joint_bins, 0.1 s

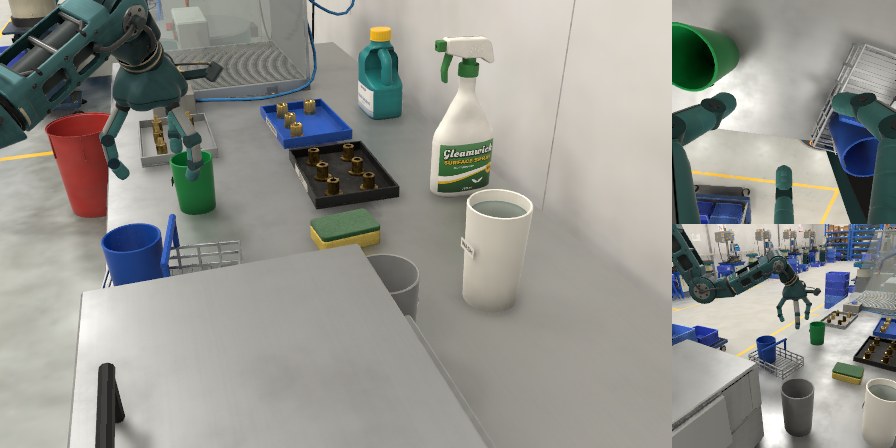R joints 7 15 100 20 -78 152, 521 -16 139, 3 1 -100, -92 -39 -3, 99, tips 0 -57 152, 50 29 152, -50 29 152. Torso joints 829. Camera -102 -648 510, 76 42 -49, 48 -88 -2

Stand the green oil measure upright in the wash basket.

124 140 106 133 137 120 171 128 128 128 128 128 128 128 128 128 128
